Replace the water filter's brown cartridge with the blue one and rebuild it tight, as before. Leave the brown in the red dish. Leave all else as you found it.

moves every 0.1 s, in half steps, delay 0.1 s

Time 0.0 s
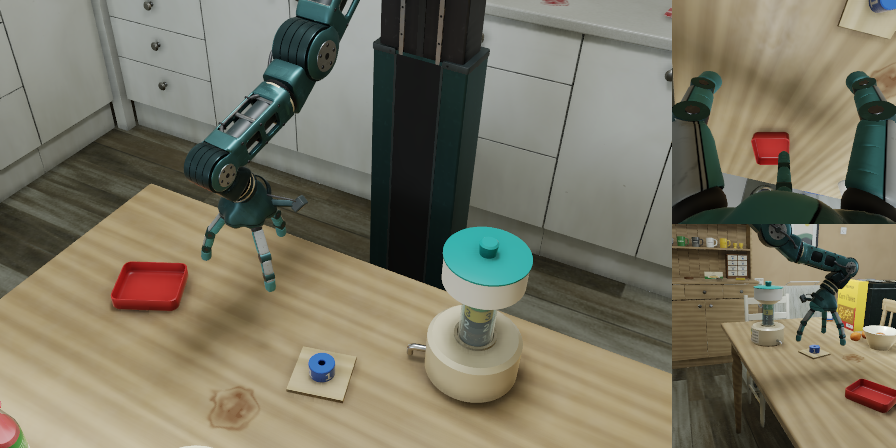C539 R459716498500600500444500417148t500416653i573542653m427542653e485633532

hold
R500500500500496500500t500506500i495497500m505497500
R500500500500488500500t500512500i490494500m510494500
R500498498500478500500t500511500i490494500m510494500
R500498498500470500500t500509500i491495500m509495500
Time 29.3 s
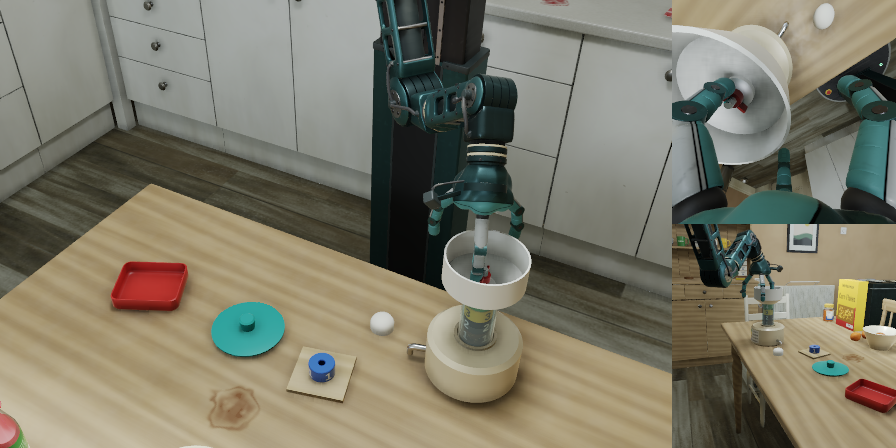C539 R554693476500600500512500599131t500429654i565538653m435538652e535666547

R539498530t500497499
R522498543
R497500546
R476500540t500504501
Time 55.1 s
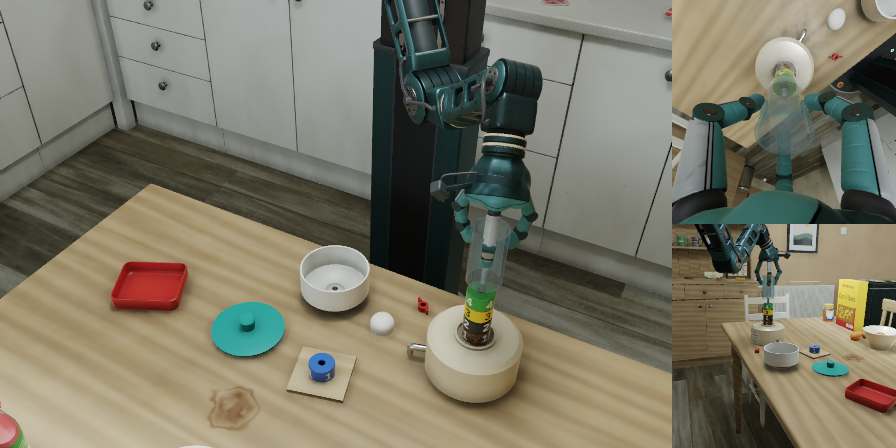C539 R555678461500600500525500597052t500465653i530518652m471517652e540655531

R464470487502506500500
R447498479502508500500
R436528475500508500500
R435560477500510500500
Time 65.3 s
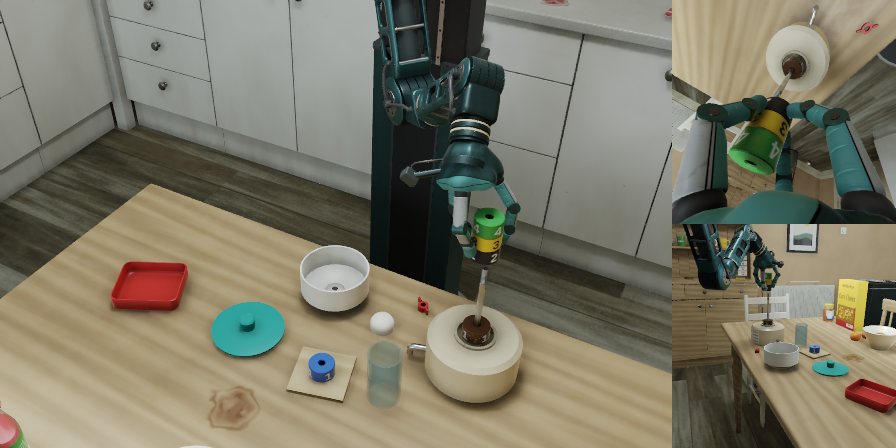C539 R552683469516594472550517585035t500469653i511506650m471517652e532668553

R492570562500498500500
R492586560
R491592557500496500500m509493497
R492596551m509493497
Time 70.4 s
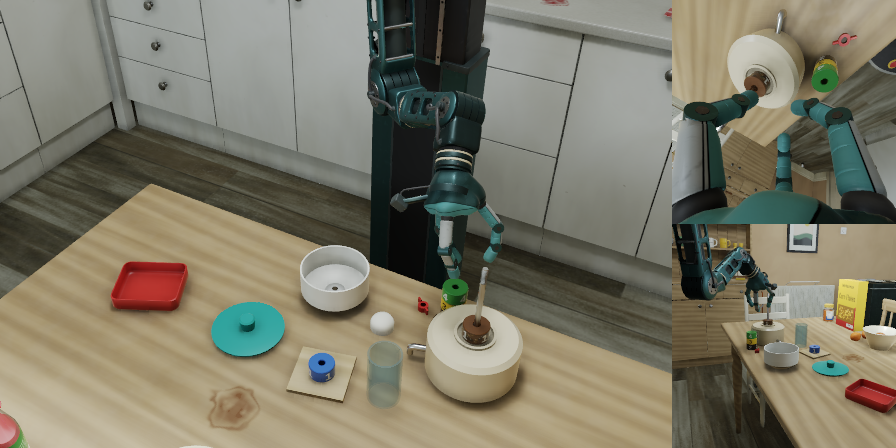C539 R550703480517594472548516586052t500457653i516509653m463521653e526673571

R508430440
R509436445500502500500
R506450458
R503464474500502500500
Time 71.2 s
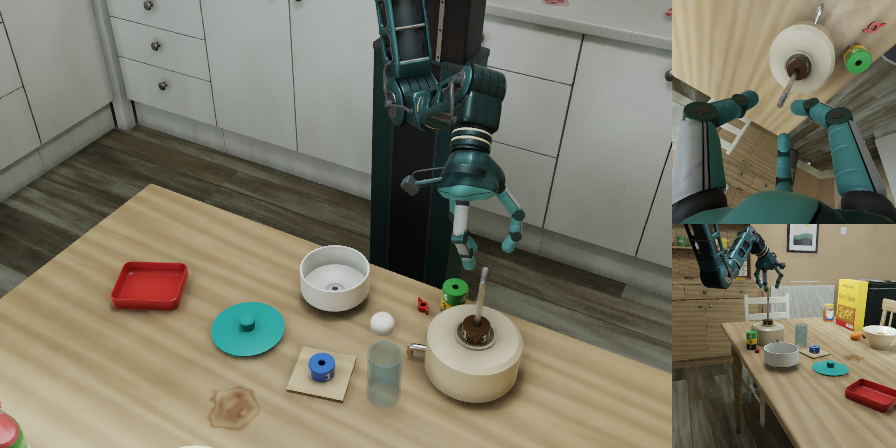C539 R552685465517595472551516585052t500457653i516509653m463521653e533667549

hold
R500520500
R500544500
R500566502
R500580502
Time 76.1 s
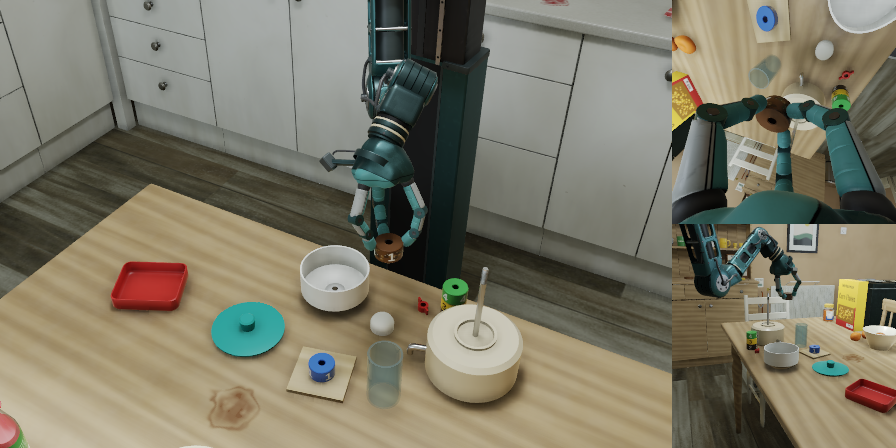C539 R514689477505594468579516559035t500468653i511506650m471517653e522672562

R406540532502528502500m509493497
R406540530502528500500m509493497
R406538530500528500500t500507498i498499499m508494497
R404540532500528502500i497499499m509493497
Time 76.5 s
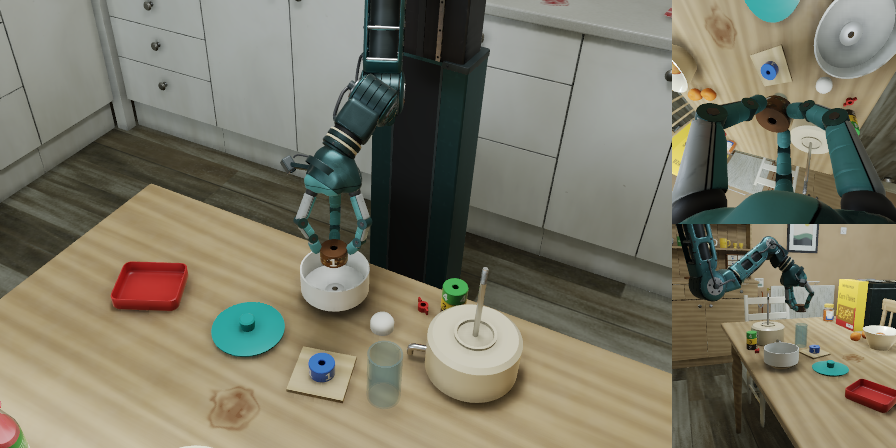C539 R493697484498595468590515541035t500468653i511506650m471517653e519673569

R404540532500528502500m509493497
R406538530500528502500m509493497
R406538530500528502500i497499498m509493497
R404538530500528502500i497499498m509493497
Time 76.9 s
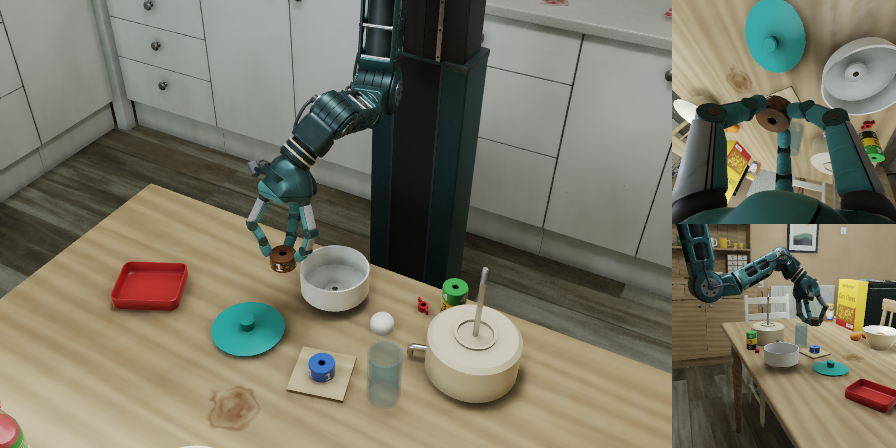C539 R472706491492595469596516522035t500468653i511506651m471517653e517673572

R404538532500528502500m509493497
R404538530500528502500i497499499m509493497
R406538530502528502500i497499499m509493497
R406538530502528500500i497499499m509493497
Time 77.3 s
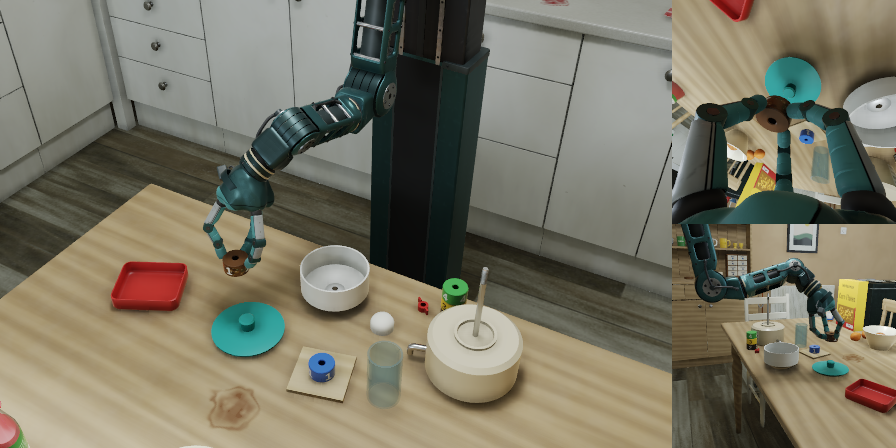C539 R451715498485595471599516501035t500468653i511506650m471517653e513673569

R404538530500528500500i497499499m509493497
R404538530500528502500i497499499m508493497
R406538530500528502500i497499499m508493497
R406538530502526502500i497499499m508493497
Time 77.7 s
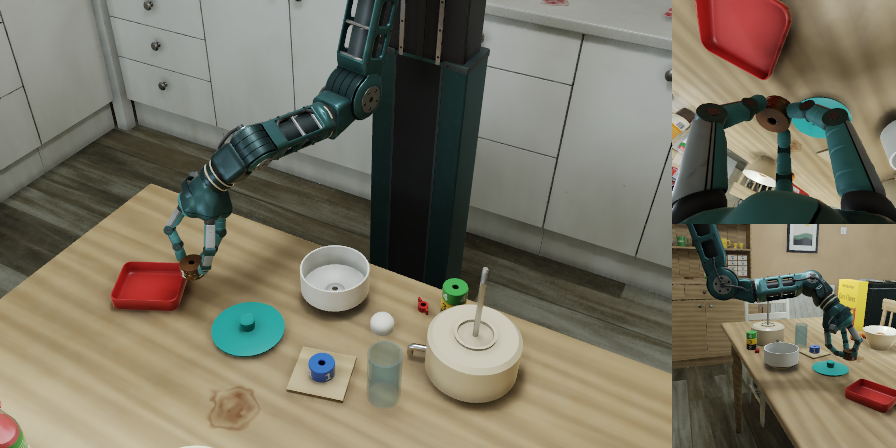C539 R430723504480595475597515480035t500468653i511506650m471517653e504671564

R409536529502526502500i497499499m508493497
R422530525500524502500i497499499m508493497
R442522517500518502500i497499499m508493497
R465512509500510500500i497499498m508493497
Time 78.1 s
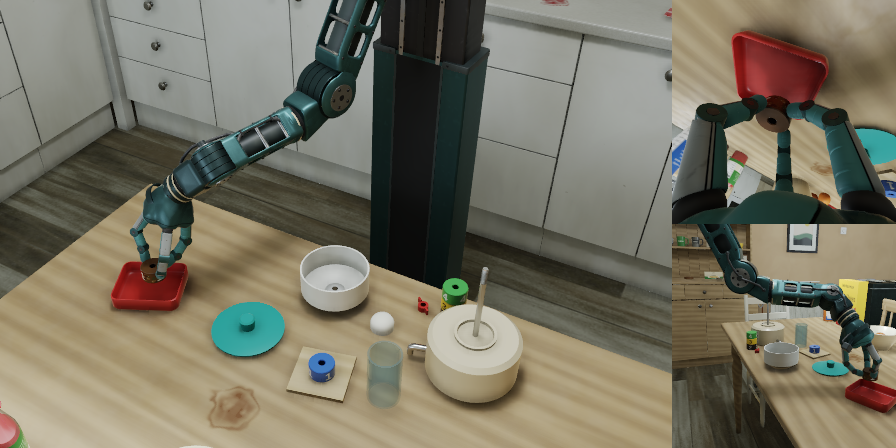C539 R411731511475595479591516462035t500468653i511506651m471517653e491665557

R487502504i497499498m508493497
Ri499500499m507493497
R502498500502500502500t500505498i500501500m506494498
Ri500501500m506494498
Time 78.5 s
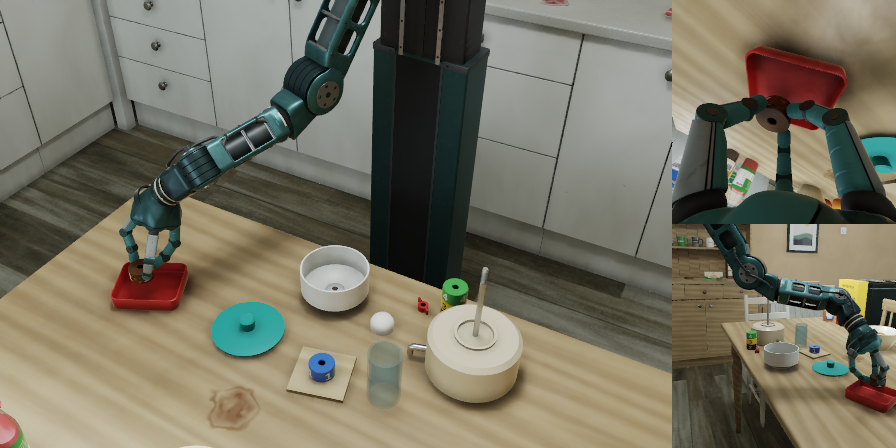C539 R406733512474595480590516458035t500468653i511506650m471517653e487662555

Rt500507498i499500499m507493497
Ri497499499m508492497
R500500500t500508498i497499499m509492497
Ri497499499m508492497
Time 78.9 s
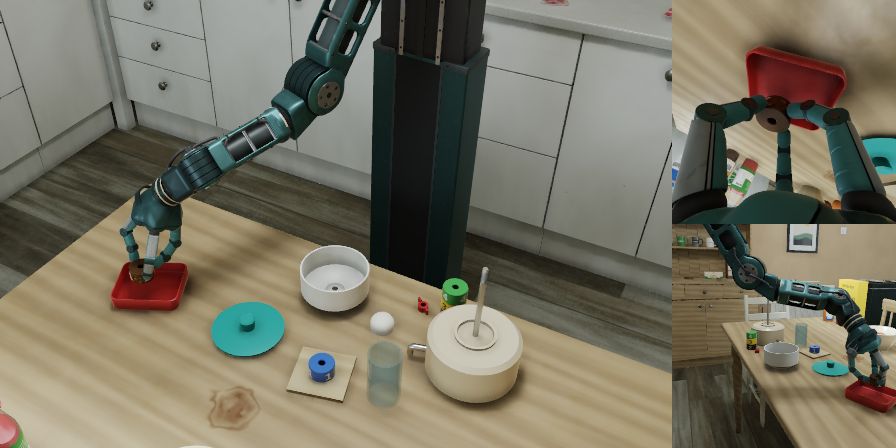C539 R407733512474595481589517458035t500468652i511507650m471517652e487662555

R500502498500500498500i497499499m508492497
R501506496504500493500i497499499m508492497
R500516498506500491500i497499499m508492497
R500530498505500493500i497499499m508492497
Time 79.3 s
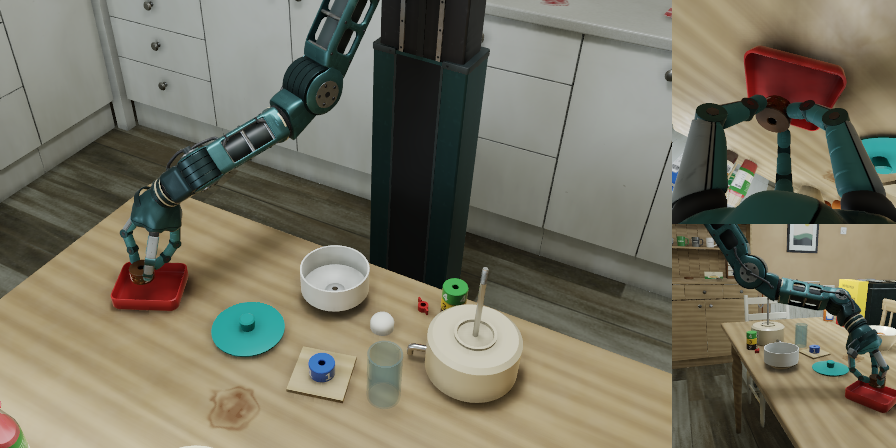C539 R407734512476595482590515459035t500468652i511506650m471517652e486661554

R502538498i497499499m508492497
R502532498i498499499m508492497
R500526500500500500500m508492497
R500522500t500506498i499500499m507493497
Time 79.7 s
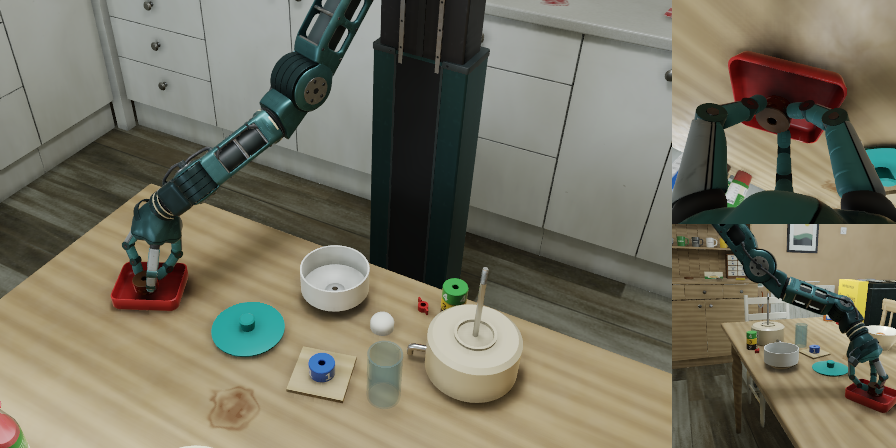C539 R407741512479597484590513459035t500468653i511506651m471517652e481657550

R500514500i500501500m506493498
R500506500i499501500m506493498
Ri498500499m507493497
Rt500507498i497499498m508492497
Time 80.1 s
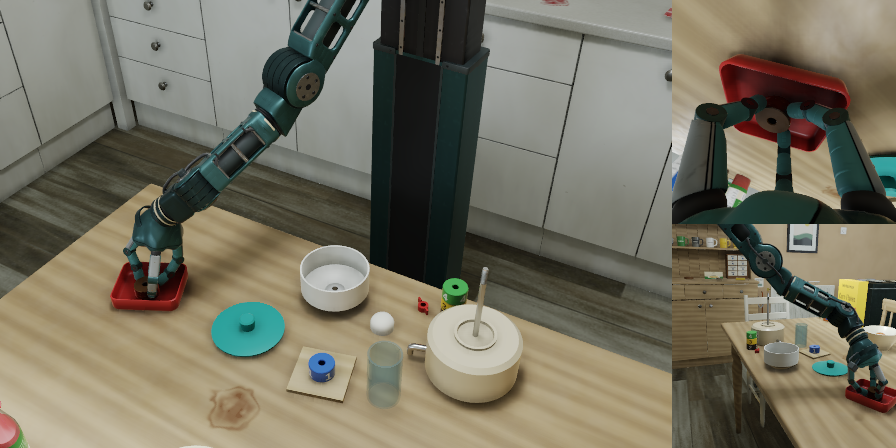C539 R407744512479596484590513459036t500468652i512507651m471517652e478654548

Rt500508498i496499498m508492497
Ri497499499m508492497
Rt500495500i502501500m497502500
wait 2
Rt500495500i502501500m497502500
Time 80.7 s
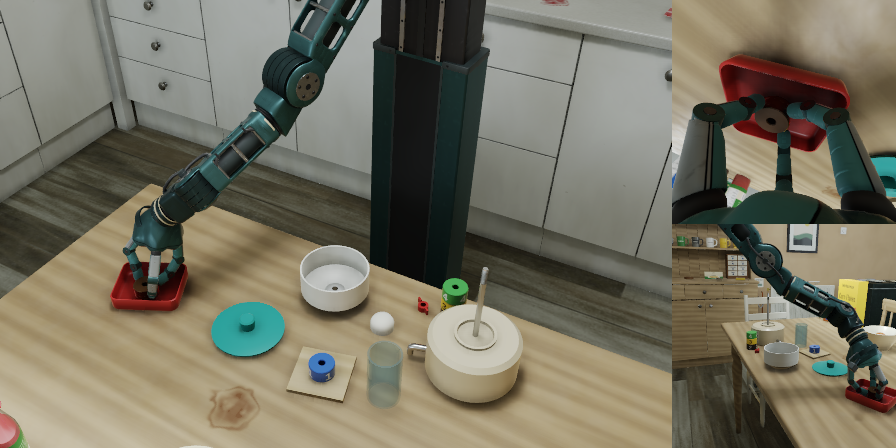C539 R407744512479596484590513459040t500464652i512507650m470518652e478654548

Rt500495500i502501500m497502500
Rt500496500i504502501m497502500
Ri505503502m497502500
Rt500499500m497502500
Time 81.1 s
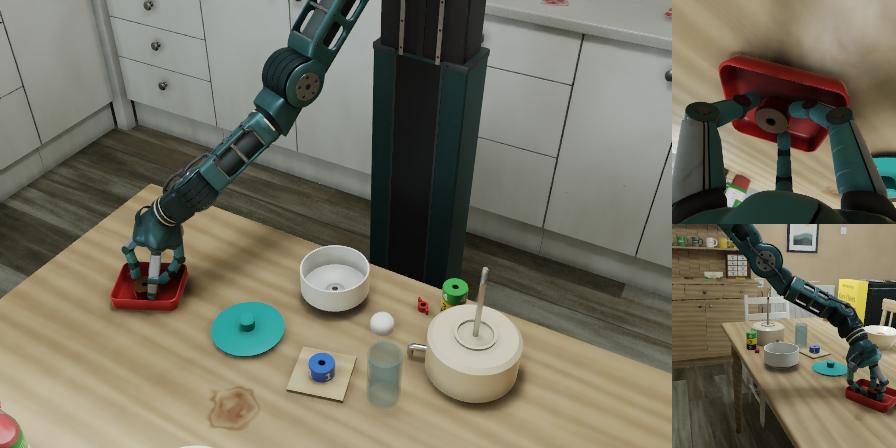C539 R407744512479597484590513459048t500459653i514508650m466519652e478654548

hold
Ri501501501
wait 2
R500488500
R500472500
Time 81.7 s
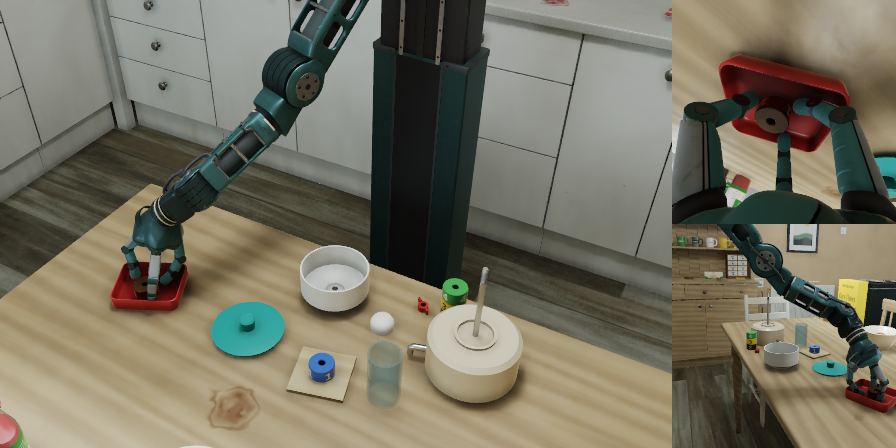C539 R407744512479597484590513459054t500458653i519511652m463521652e478654548

R500456502
R504446499500498500500
R520444490500490500500
R539450477500482500500
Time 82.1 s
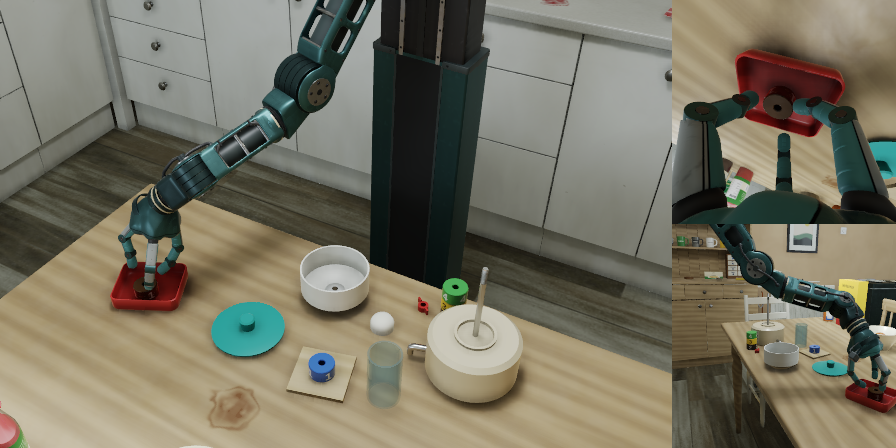C539 R407735512479596484590513459054t500458653i519511652m463521652e484660552

R565462460498474500500
R586474448498470502500
R595488443498470502500
R595500441498468500500
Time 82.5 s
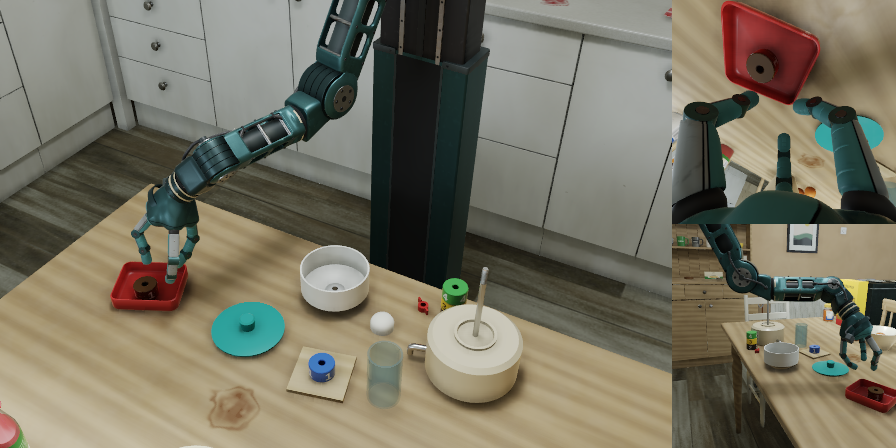C539 R420727504482596480596513476054t500458653i519511652m463521652e495666557

R595508441498468500500
R595512441496470501500
R593512441496470501500
R595514443498468500500
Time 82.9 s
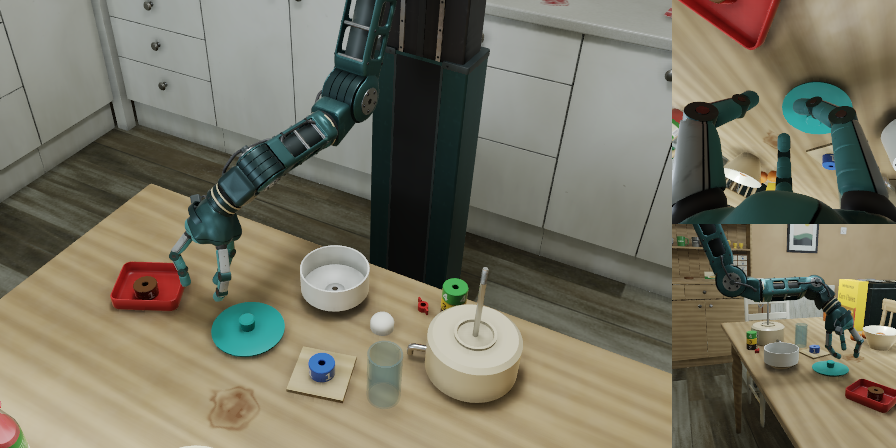C539 R442728491486596475599514498054t500458653i519511652m463521652e505669559

R595514443498468500500
R595514443498470500500
R595514441496470499500
R595514441496470499500
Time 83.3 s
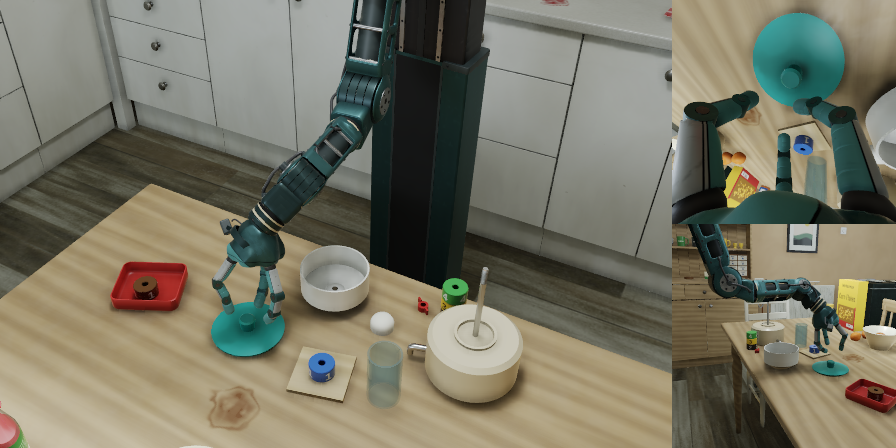C539 R462731479491595471597515521054t500458653i519511652m463521652e511670559

R593514443498470500500
R588512446498470500500
R570510457498476500500
R549508471498484500500
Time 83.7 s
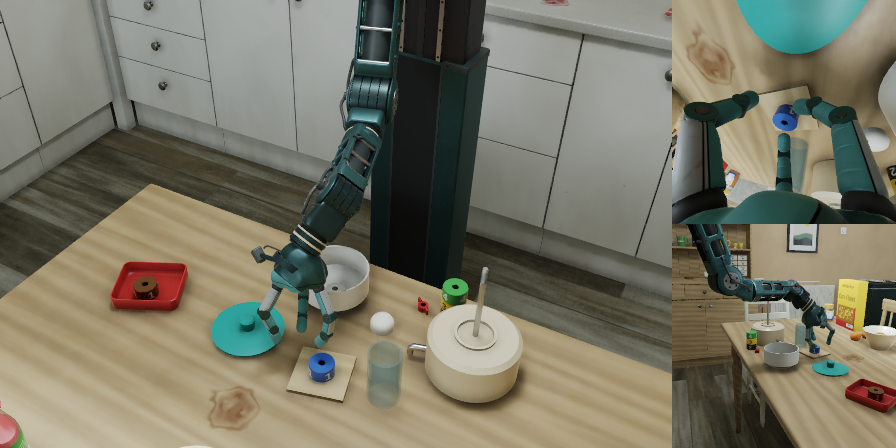C539 R483734466498595469589516542054t500458653i519511652m463521652e515670555

R523504486
R507502497
hold
hold
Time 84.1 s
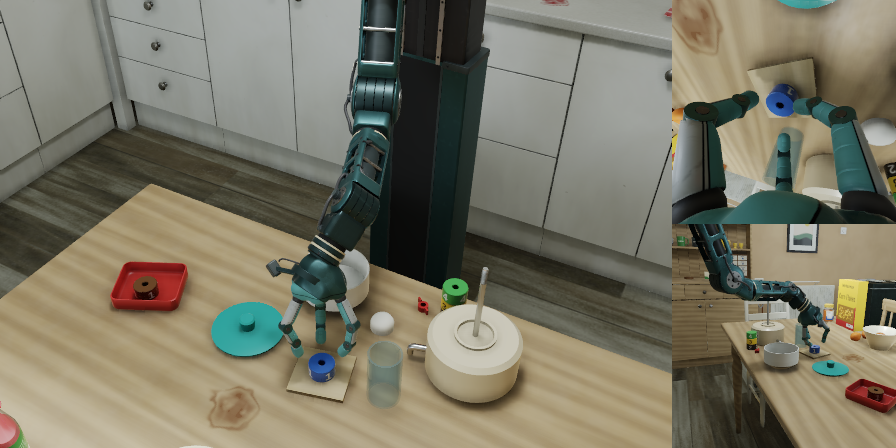C539 R490735462500595468586516548054t500458653i519511652m463521652e516669553

hold
R500516500
R500532500
R502538500
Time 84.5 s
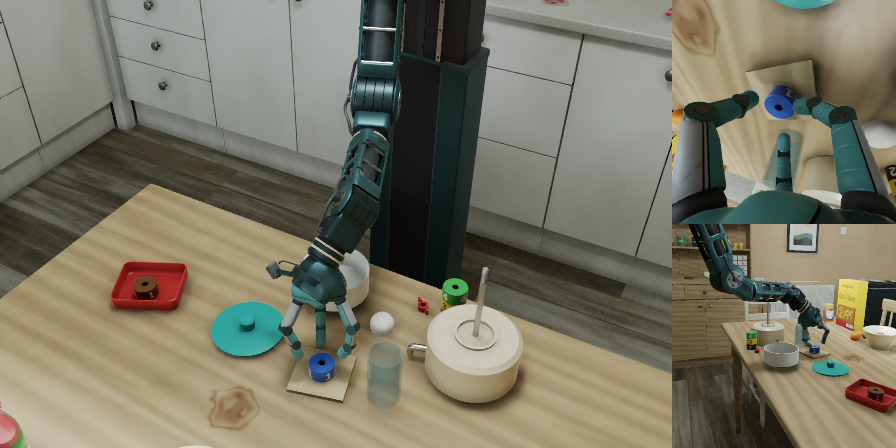C539 R490737462500595468586516548054t500458653i519511652m463521652e516669552

R502534500
R502522500
hold
hold
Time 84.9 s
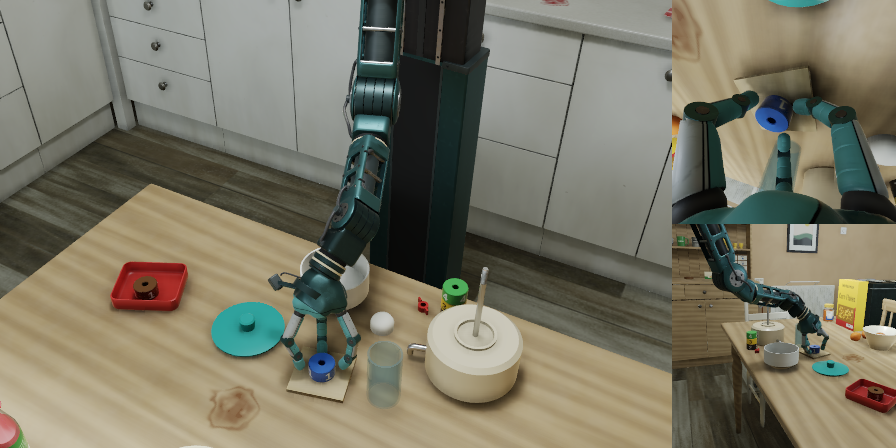C539 R490743462500595468586516548054t500458653i519511652m463521652e516668550

hold
Rt500506500i498499500m505497500
Rt500511500m510494500
Rt500512500i498499500m510494500
Rt500512500m510494500
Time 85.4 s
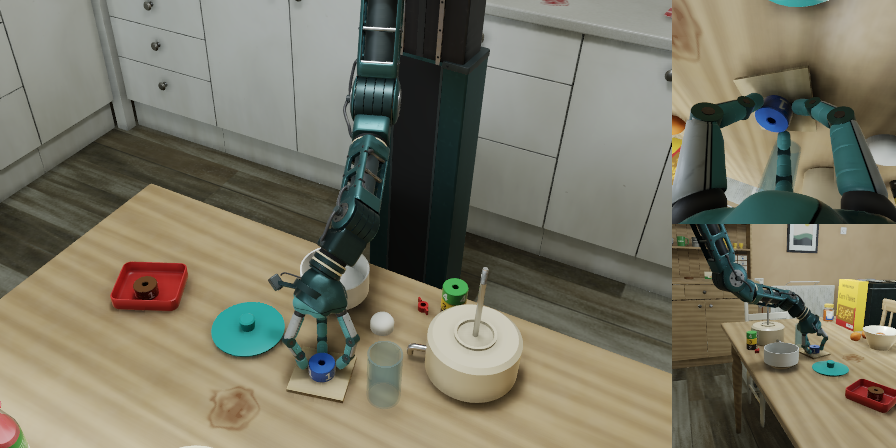C539 R490743462500595468586516548043t500466653i517510652m470518653e516668550

Rt500501499i498499499m502499499
Rt500503498i494496497m507496497
Rt500505497i492495496m510494496
Rm509495497
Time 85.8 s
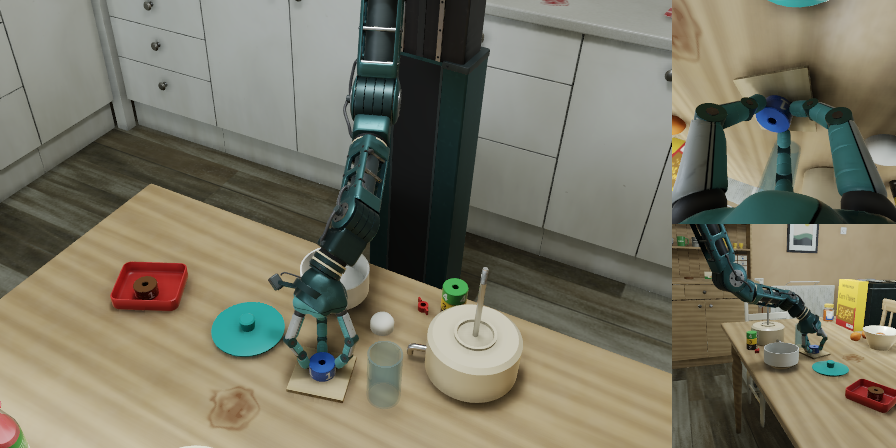C539 R490743462500595468586516548037t500467653i513508651m471517652e516668550

Rt500508498
Ri497498499
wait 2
R498492500
R500480500500498500500
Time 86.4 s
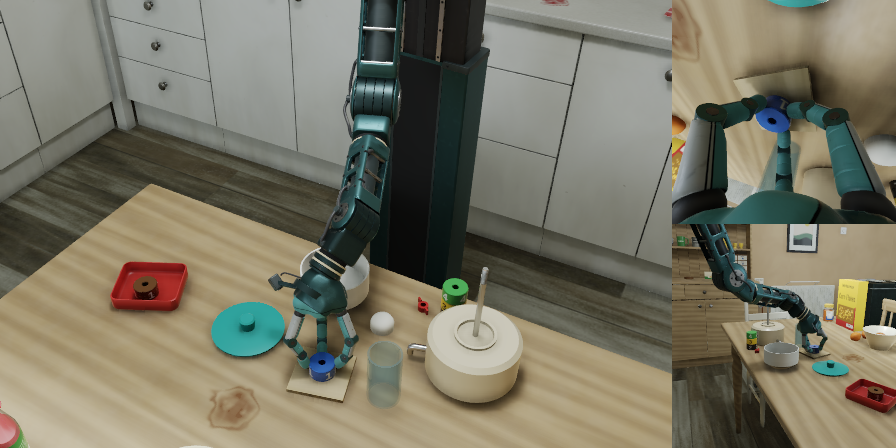C539 R490743462500595468586516548035t500468653i511506650m471517652e516668550

R504454499500494500500
R514428501500490500500
R531410500498484500500
R547408501500482500500
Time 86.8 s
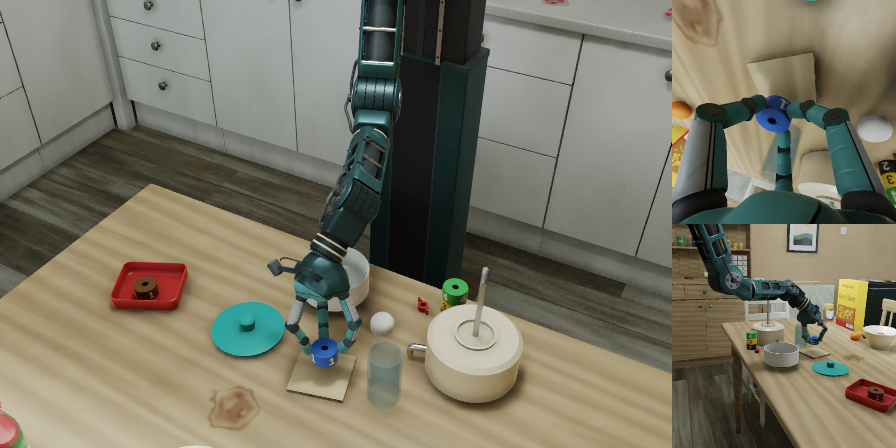C539 R492731462502595468583516553035t500468653i511506650m471517652e516669554

R563414500500482500500
R576422499500484500500
R582428500500484498500
R582430500500484498500
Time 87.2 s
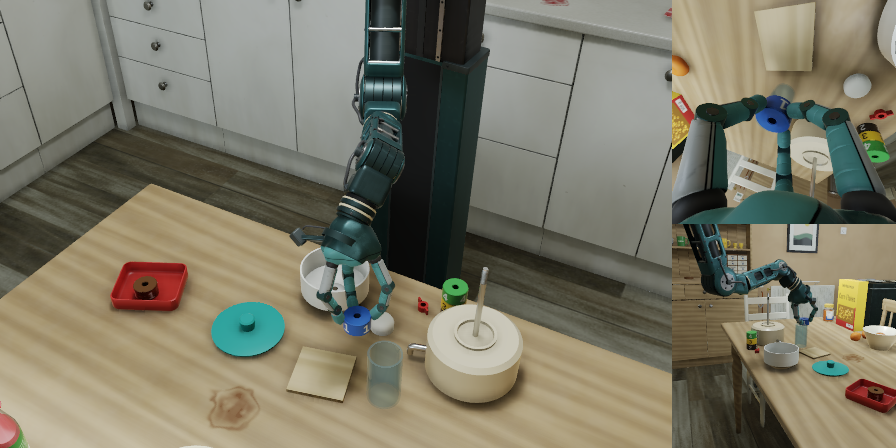C539 R506713462506594468576517563035t500468653i511506650m471517652e519671557

R582430500500484500500
R584430500500484500500
R584428498500482498500
R584430498502482498500
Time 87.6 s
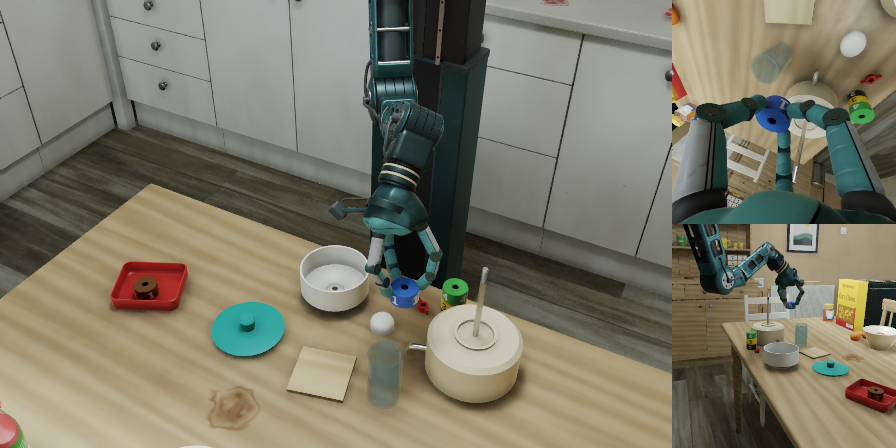C539 R524698463510594468568517572035t500468653i511506650m471517652e524670555

R584430500502484500500
R580434500500484500500
R569444500500486498500t500507498m508494497
R559458500500490498500m508494497
